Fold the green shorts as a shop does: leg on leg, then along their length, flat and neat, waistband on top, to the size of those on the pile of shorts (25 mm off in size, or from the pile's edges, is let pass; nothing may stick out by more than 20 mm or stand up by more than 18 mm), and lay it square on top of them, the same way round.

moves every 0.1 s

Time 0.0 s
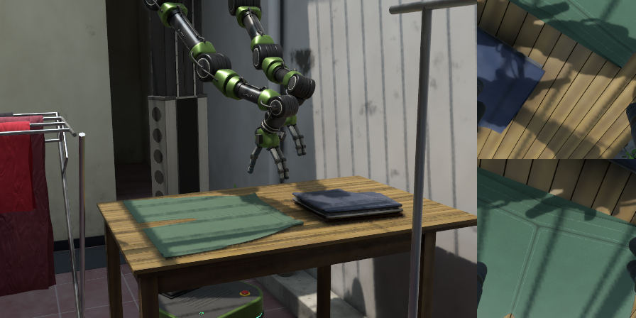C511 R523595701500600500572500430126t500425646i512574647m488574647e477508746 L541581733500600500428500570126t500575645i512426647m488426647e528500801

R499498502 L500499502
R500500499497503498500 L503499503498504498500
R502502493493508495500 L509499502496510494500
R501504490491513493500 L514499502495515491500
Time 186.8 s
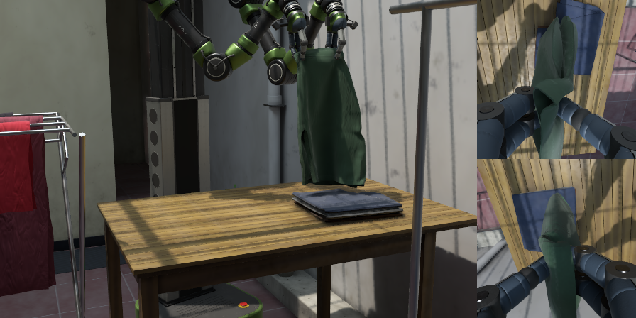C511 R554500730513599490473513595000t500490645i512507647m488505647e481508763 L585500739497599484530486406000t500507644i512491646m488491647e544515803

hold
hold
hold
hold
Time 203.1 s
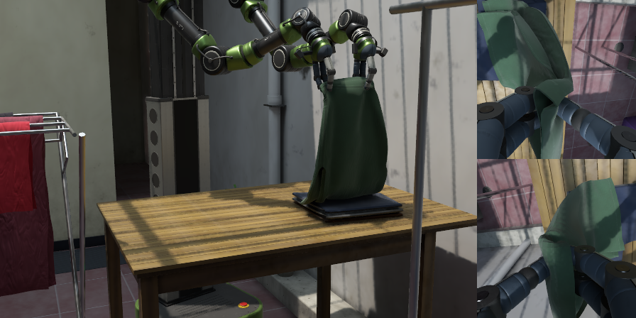C511 R569523679516597482473522594000t500489645i512507646m488505647e481502742 L600523688500597476530477407000t500507644i512491646m488491647e547501785

hold
hold
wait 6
R498498501500501500500
R498497501 L498497502
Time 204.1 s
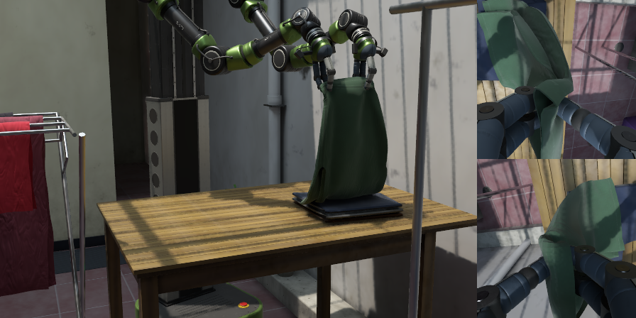C511 R569523679516597482473522594000t500489645i512507646m488505647e481502742 L600523688500597476530477407000t500507644i512491646m488491647e547501785

R498495502 L498495503
R498493504 L498492504500500499500
R497491505 L498490505
R497489507 L497488507501500499500
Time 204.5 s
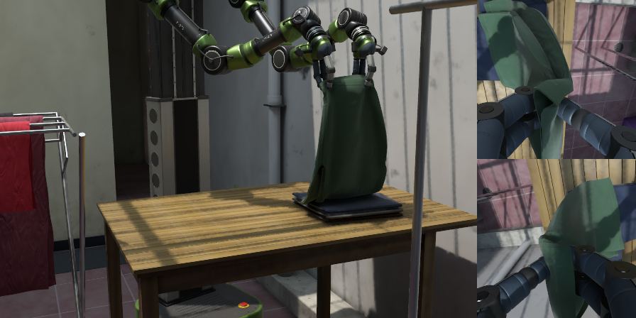C511 R569522679516597482474522594000t500489645i512507646m488505647e482502742 L600522689501597476530477407000t500507644i512491646m488491647e547502785

R496487508501500500500 L497487508
R496486509 L497485509501501500500
R496485510502501500500 L497484510501501500500
R496484512 L497482512
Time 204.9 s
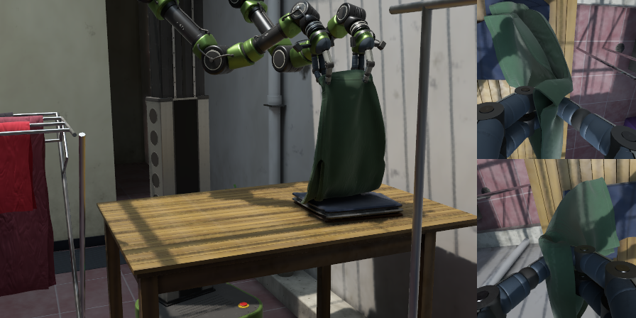C511 R568518682516597483474520594000t500489645i512507646m488505647e482502743 L600517692501597477529478407000t500507644i512491646m488491647e547502786

R496484514502501499500 L496482514502501499500
R496484516 L496482516
R495484517 L495483517502501499500
R494484519502500499500 L495483518
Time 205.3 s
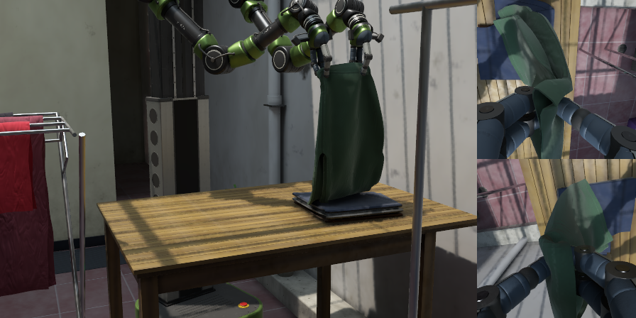C511 R567512687517597485475519595000t500489645i512507646m488505647e483502744 L599512697502598479528479406000t500507644i512491646m488491647e547502786

R494485521 L495484520502501500500
R494486523502501499500 L495483522502501500500
R494486526502501500500 L494484525502501499500
R493486529502501500500 L493484527502501499500
